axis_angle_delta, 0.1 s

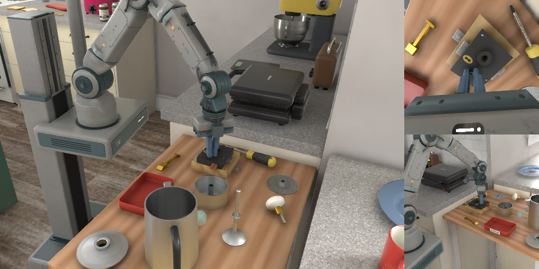R 536 -149 905, -1 0 -100, 82 57 -1, 8. Base. Camera 737 -1060 1493, -22 84 -49, 96 26 3

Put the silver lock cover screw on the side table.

position: 0.0 0.1 0.1; rotation: 0.01 -0.02 1.00 21.9; gripper: 0.0
base: 0.0 0.0 0.0
